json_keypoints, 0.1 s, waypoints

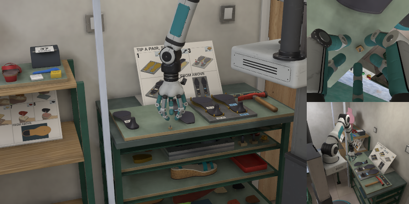R 448 274 69, -1 0 -100, -88 48 1, 45, tips 0 -31 146, 29 -9 146, 18 25 147, -18 25 147, -29 -10 147. Base. Camera -843 1060 665, 83 -45 -34, -49 -87 -3
{"arm": {"points": [448.3, 274.1, 188.7, 476.2, 258.7, 68.5, 419.2, 290.1, 68.9], "thumb": [0.0, -30.9, 146.5], "index": [29.4, -9.4, 146.4], "middle": [17.7, 24.7, 146.5], "ring": [-17.9, 24.5, 146.5], "little": [-28.9, -9.6, 146.8]}, "base": [0.0, 0.0, 0.000]}

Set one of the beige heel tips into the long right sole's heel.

{"arm": {"points": [451.2, 279.3, 177.5, 479.4, 264.4, 57.3, 422.0, 295.1, 57.7], "thumb": [0.0, -30.8, 146.5], "index": [29.3, -9.1, 147.0], "middle": [18.1, 25.4, 146.7], "ring": [-18.3, 25.2, 146.7], "little": [-29.2, -9.9, 147.0]}, "base": [0.7, -0.1, 0.000]}
